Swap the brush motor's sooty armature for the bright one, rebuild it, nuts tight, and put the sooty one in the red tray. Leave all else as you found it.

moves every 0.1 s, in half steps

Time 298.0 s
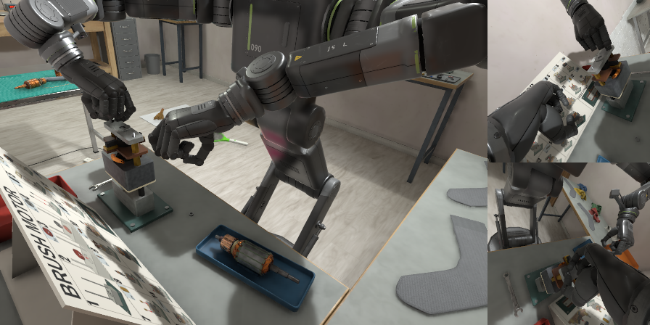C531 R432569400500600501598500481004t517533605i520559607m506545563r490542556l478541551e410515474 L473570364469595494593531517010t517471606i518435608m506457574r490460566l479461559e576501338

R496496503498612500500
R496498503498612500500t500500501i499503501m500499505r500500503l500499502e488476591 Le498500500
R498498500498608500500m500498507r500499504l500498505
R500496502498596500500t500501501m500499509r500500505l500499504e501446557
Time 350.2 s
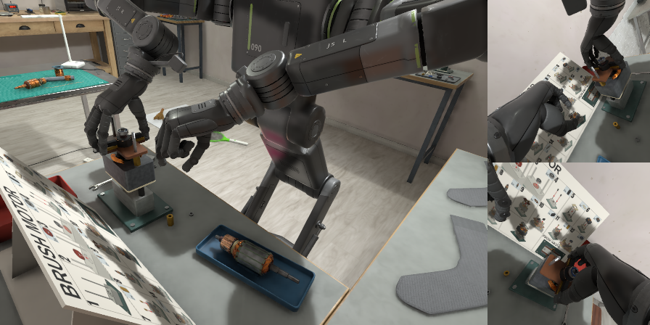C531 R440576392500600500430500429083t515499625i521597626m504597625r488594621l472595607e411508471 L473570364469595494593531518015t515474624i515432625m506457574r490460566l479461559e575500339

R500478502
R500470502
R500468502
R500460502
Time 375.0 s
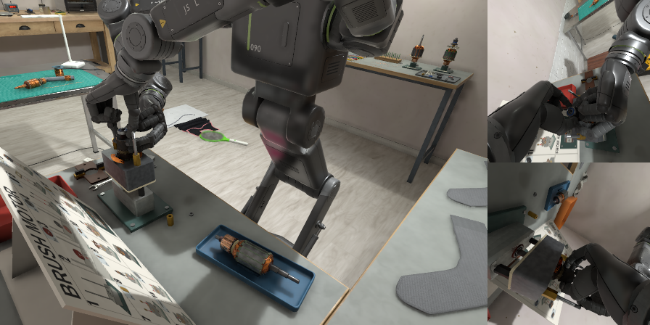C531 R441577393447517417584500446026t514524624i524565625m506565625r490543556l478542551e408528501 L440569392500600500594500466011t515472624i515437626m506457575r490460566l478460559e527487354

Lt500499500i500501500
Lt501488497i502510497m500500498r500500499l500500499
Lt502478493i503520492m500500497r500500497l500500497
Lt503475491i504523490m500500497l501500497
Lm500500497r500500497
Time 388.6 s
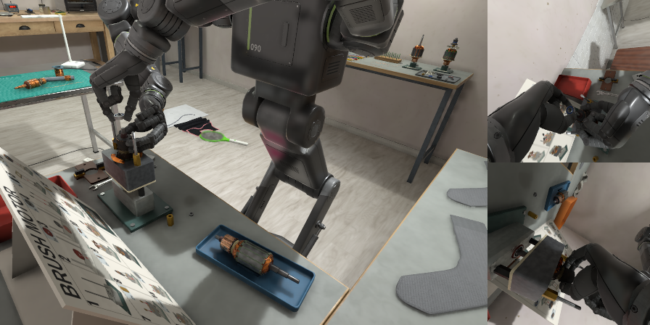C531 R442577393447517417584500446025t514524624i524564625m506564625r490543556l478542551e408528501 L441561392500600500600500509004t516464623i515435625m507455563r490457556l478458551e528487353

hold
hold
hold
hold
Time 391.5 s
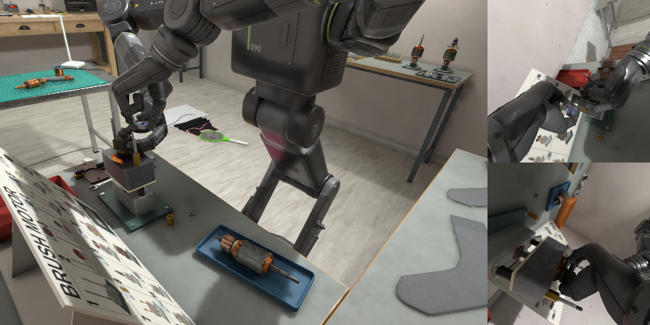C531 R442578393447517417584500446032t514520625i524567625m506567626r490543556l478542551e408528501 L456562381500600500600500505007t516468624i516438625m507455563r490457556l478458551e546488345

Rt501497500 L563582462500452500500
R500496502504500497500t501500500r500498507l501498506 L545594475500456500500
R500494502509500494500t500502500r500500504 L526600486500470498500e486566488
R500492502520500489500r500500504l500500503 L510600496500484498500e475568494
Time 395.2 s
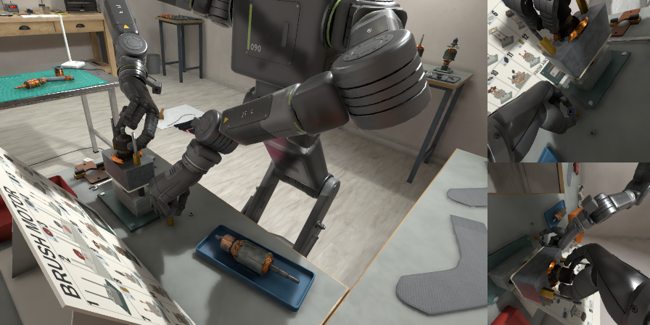C531 R441577393462570440584500446037t515520625i524572625m506573625r490540566l478539559e409495490 L466611376501600503594498535007t516468624i516438625m507455563r490457556l478458551e543522341

L500498502
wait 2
Lt501484495
L502498502
Rm501501500
Lt500492498i501509498
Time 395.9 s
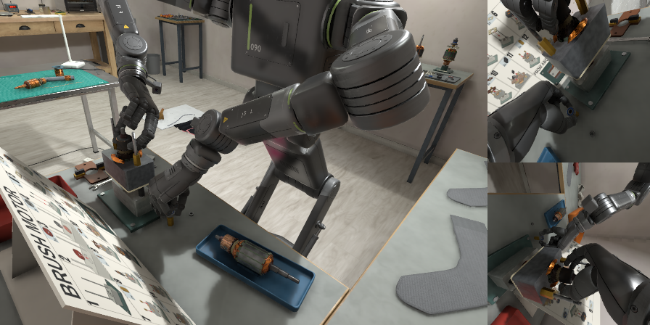C531 R441577393462570440584500446038t515520625i524572625m506573625r490540566l478539559e409495490 L466611377501600503594498535007t515468624i516438625m507455563r490457556l478458551e543523341

Lt501500500i500501500
Rm500499500 Lt500501500i500499500
Rm499499500 Lt500501500i500499500
Lt500502500i500498500
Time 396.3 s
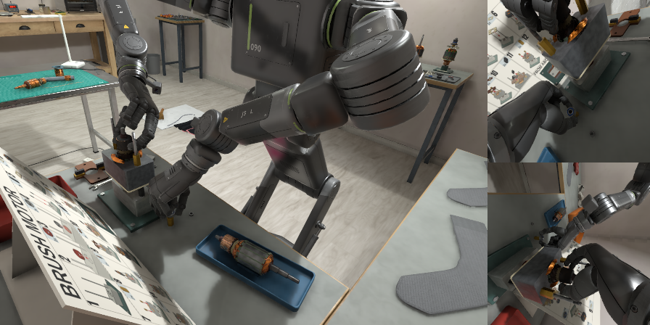C531 R441577393462570440584500446037t515520625i524572625m507573625r490540566l478539559e409495489 L466611377501600503594498535011t515470625i515436626m507455563r490457556l478458551e543523341

Lt500502500i500498500
Lt500508500i500492500m500502503r500500503l500501503
Li500493500m500501503r500501504
Lm500501508r500502507l501502506
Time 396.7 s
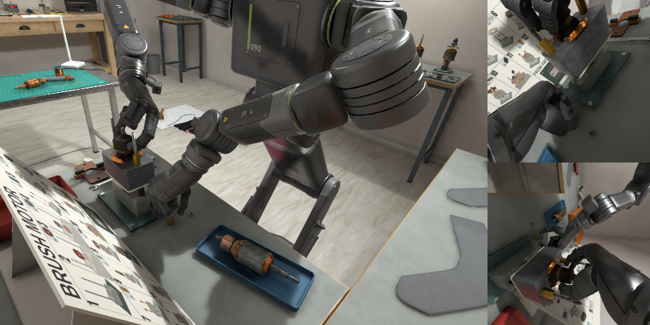C531 R441577393462570440584500446037t515520625i524572625m506573625r490540566l478539559e409495489 L466611377501600503594498535019t515477625i515429626m507456565r490458558l478459553e543523341

Lm500501507l500501504
Lm499501507r500500504l500500503
Lr500500502l500500502
Lr500500502
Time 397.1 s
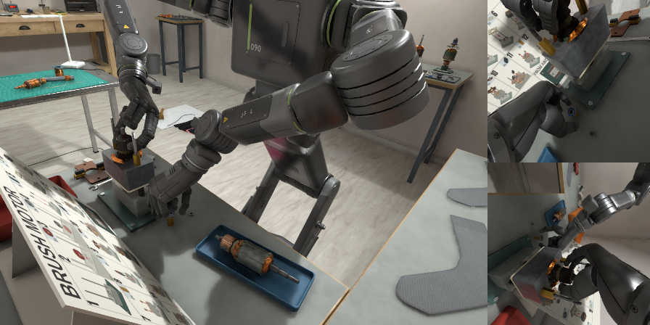C531 R441577393462570440584500446037t515520625i524572625m506573625r490540566l478539559e409495489 L466611377500600503594498535022t515479625i515427626m506457573r490459564l478460558e543523341

Lm500499501
L502490502r500500502l501500501
L502478502
L500468500m500500501e500474498
L500462500l500501501e500468498
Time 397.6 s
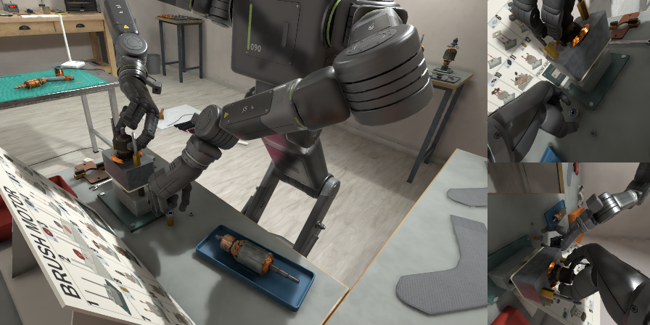C531 R441577393462570440584500446037t515520625i524572625m506573625r490540566l478539559e409495490 L466608377500600503594498535022t515479625i515427626m506456574r490459566l479460559e543520341

L500462500r500501500e502468498
L502464502502500500500
L502474502
L502484502
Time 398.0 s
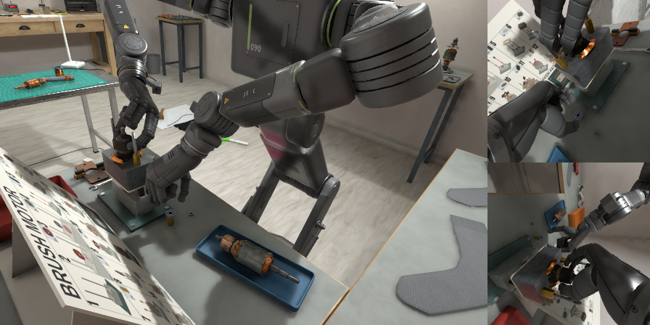C531 R441577393462570440584500446037t515520625i524572625m506573625r490540566l478539559e409495490 L465601377500600504594498535022t515479625i515427626m506457574r490460566l478461560e544515341

hold
L502498500
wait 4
R502496500
R502494500
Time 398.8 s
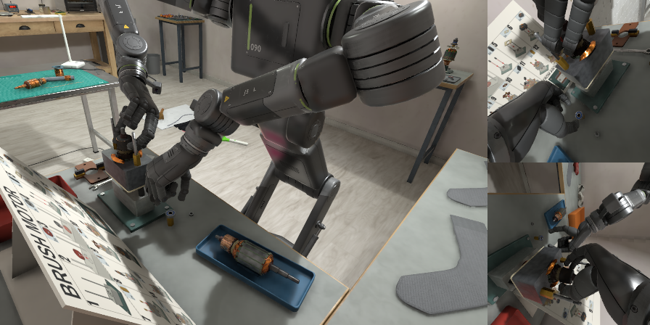C531 R441577393462570440584500446037t515520625i524572625m506573625r490540566l478539559e409495489 L466601377501600504594498535022t515479625i515427626m506457574r490460566l478461560e544515341

Rm500501500
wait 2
Rt500503500i500498500m500498500
Rt500505500i500496500m500495500
Rt500505500i500496500
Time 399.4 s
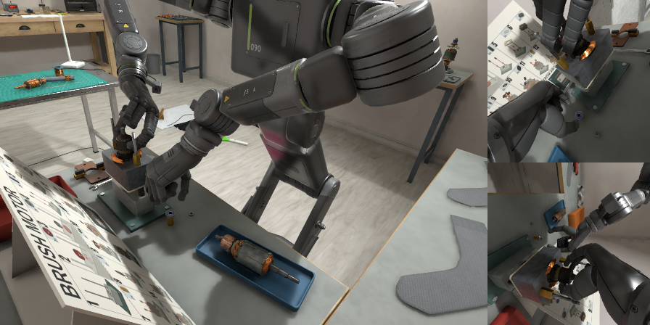C531 R441576393462570440584500446033t515523625i524571625m506571625r490540566l478539559e410495489 L466601377501600504594498535022t515479625i515427626m506457574r490460566l478461560e544515341

Rt500505500i500496500m500495500
Rt500499500i500496500m500495500
Ri500495500m500495500
Rt501508498i499498499m500498499
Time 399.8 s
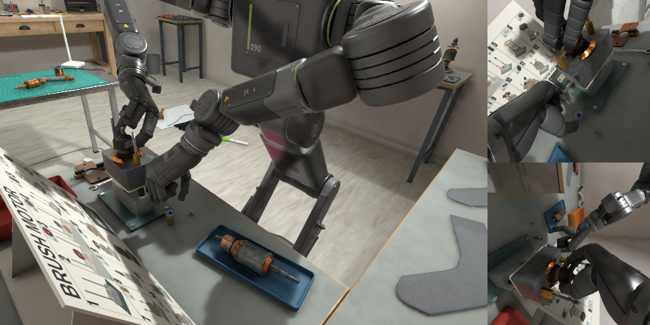C531 R441576393462570440584500446029t515522625i524566625m506566626r490540566l478539559e410495489 L466601377501600504594498535022t515479625i515427626m506457574r490460566l478461560e544515341

Rt502521494i499495498m500495497r500500498l501500498
Rt503531490i498490497m500491495r500500497
Rt503529490i498487496m499488495l501500497
R502496502m499487495r500500497
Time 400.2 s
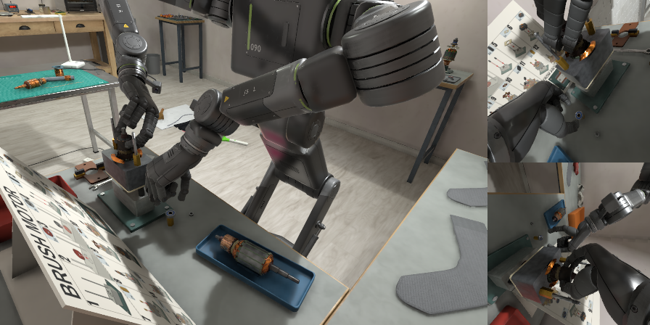C531 R441576393462570440584500446025t515527624i523568625m506567625r490540563l479539557e410495489 L465601377501600504594498535022t515479625i515427626m506457574r490460566l478461560e544515341

Rr500500497l500500498
Ri499486496l500500498
Rt502527491r500500497l500501498
hold
Rr500501497l500501498
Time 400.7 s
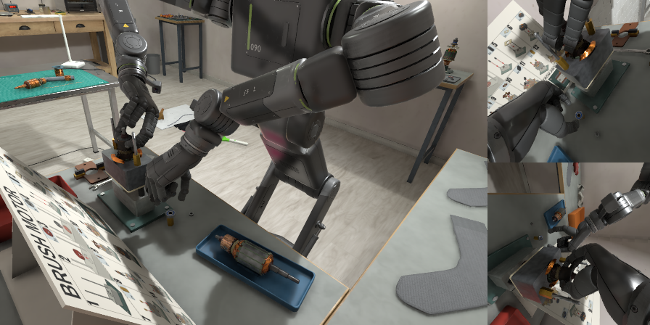C531 R441576393462570440584500446025t515527624i524567625m506567625r490540558l479541553e410495489 L466601377501600504594498535022t515479625i515427626m506457574r490460566l478461560e544515341

hold
hold
R502496500r500501498l500501498
hold
hold
Rr499502499
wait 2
R502486502 Lt500497499i500504499
R502476502 Lt500491498i500509498m500500498r500499498l500499498
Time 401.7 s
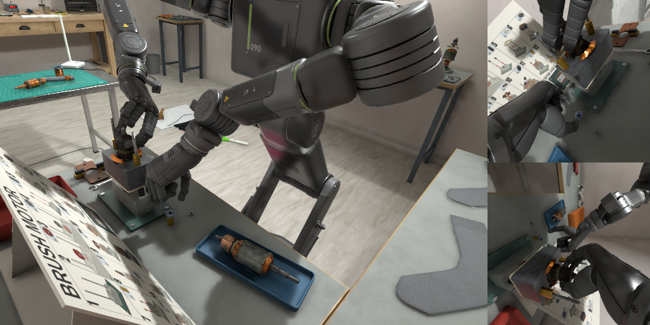C531 R441576393462571440584500446025t515527624i524567625m506567625r490543556l478542551e410494489 L465601377501600504594498535021t515478624i515428626m506457574r490460566l478461560e544515341

R502460502 Lt500497499i500504499m500499500r500499500l501500500
R504450501 Lt500493499i500507499m500500498r500500498l501500499
R504436501 Lt500503501i500497501m500500501r500500501l500500501
R504432501
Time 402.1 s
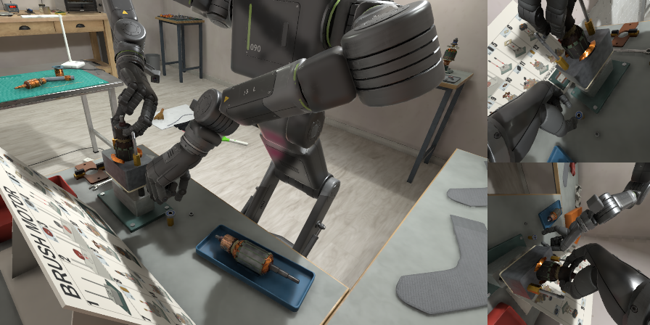C531 R441569393462570440584500447025t516527624i524567625m506567625r490543556l478542551e412486491 L465601377501600504594498535012t515472623i516435624m506457573r490460565l479461559e544515341

R502428502 Lr500500501l500500501
R502428502
R502422502
R504418501
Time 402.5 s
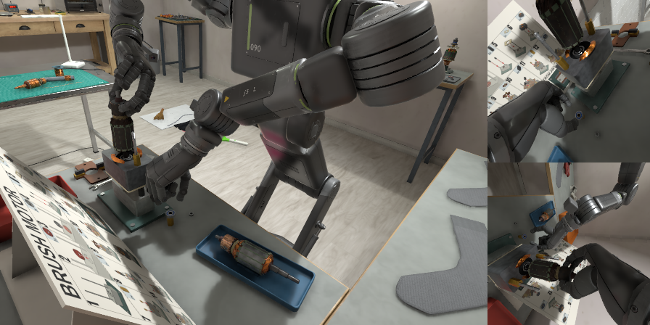C531 R441554393462570440585499447025t516527624i524568625m506567625r490543556l478542551e417474494 L465601377501600504594498535017t515476624i516431625m506457574r490460566l479461560e544515341

R504410501
R509410507500498500500 L504496501
R530428526500486500500 L517486505
R556454546500474500500 L532472513
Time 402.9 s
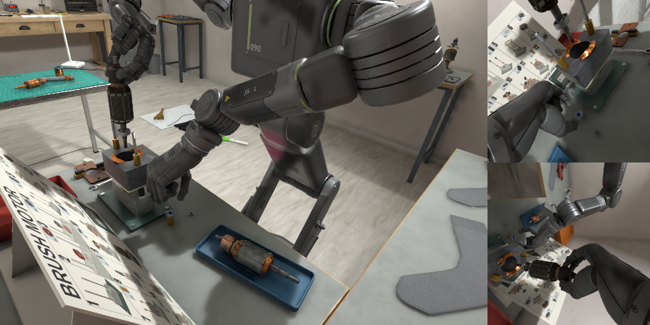C531 R442540394463570439585500448025t516527624i524568625m506567625r490543556l478542551e426462499 L466601377501600504594498535017t515476624i516431625m506457574r490460566l479461560e545514340

R574480561500466500500 L552456522503496504500
R579496566498462500500t500526491 L566448530509492509500e563482486
R577516563498458500500 L560458533527482518500e585512485
R570534556500454500500 L544476534541472528500e597548487
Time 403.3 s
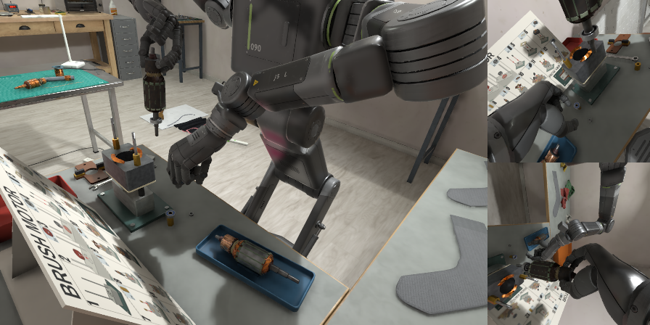C531 R458538406481570431596499472025t516528624i525567625m506567625r490543556l478542551e425464509 L477592382494599511592501540017t515476624i516431625m506457574r490460566l479461560e557513338

R549558539502454500500 L529494530552466534500e603580496
R528576524500456500500e448574476 L523500529554464536500e600588506
R508590511500460500500 L519506529554464536500e592590516
R499592504500462500500 L514508534550466535500
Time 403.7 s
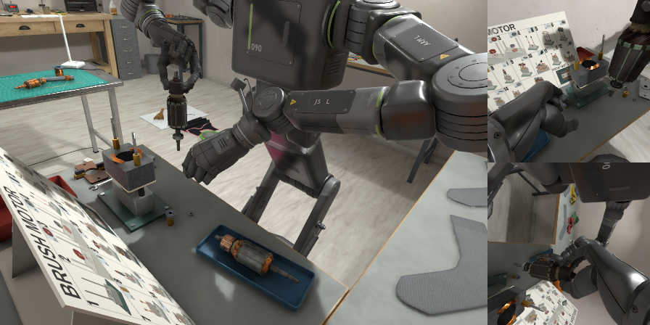C531 R466552412502570429600500502025t515528624i525567625m506567625r490543556l478542551e416477505 L481591389466585539579503561017t515476624i516431625m506457574r490460566l479461560e576529338

R496588503500468500500e461586462 L501522542541472530500
R498582502500474500500e467588471 L485538549532478523500
R499570504500484500500e477572481 L471546547519488515500
R499560504500492500500 L466544542
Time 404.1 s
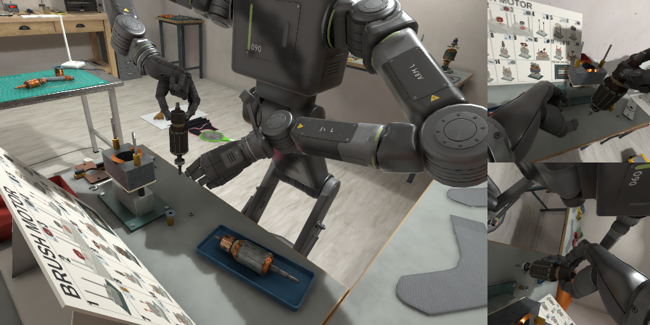C531 R466567412514570430598499519025t515528624i525567625m506567625r490543556l478542551e410493499 L479595397447569550569500573017t515476624i516431625m506457574r490460566l479461560e579546344

R500548502500496500500 L469538533502498502500
R500538502 L476532528
R502520502 L486518516
hold
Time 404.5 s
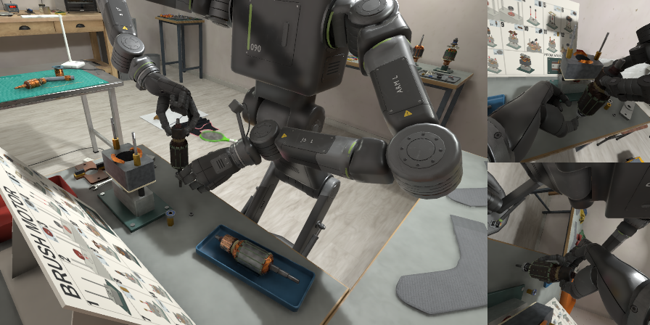C531 R465577412516570430598499522025t515528624i525567625m506567625r490543556l478542551e408500496 L472603403445567551568500574017t515476624i516431625m506457574r490460566l479461560e573554347

R502496502
hold
L502498502
hold
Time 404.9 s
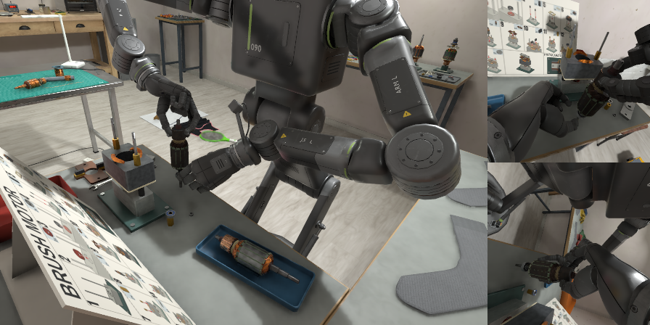C531 R465578412516570430598499522025t515528624i525567625m506567625r490543556l478542551e408500496 L472603403445567550568500574017t515476624i516431625m506457574r490460566l479461560e573554347

hold
R500500500502500500500 L492504511
R498506500506500499500 L481510521e469516507
R498508500 L476514528e461520512
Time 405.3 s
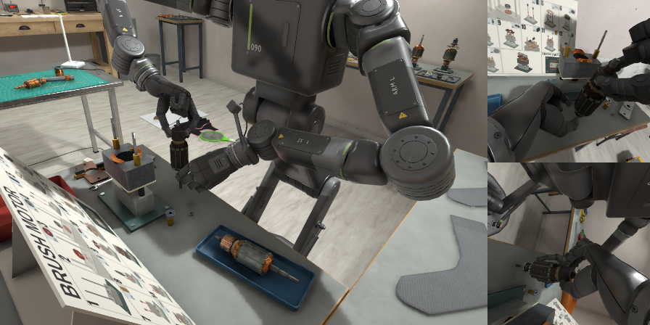C531 R465579412516571432598499522025t515528624i525567625m506567625r490543556l478542551e408500495 L471604405445567551568500574017t515476624i516431625m506457574r490460566l479461560e570556348

R498506502 L478514526e465520512
L487508518
hold
hold
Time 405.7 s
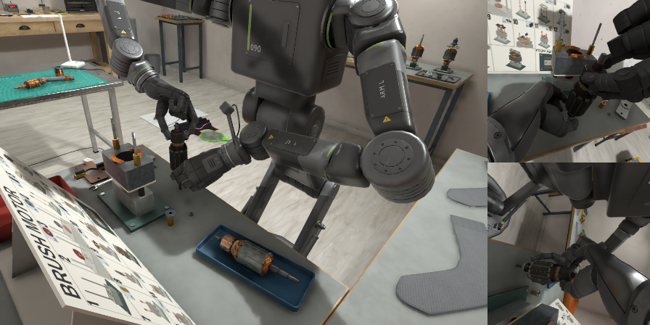C531 R465580412516572432598498522025t515528624i524567625m506567625r490543556l478542551e408500495 L467606409445567550568500574017t515476624i516431625m506457574r490460566l479461560e565559349

hold
R502498502
hold
Ri497485496m500486494
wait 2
L496500503496500503500
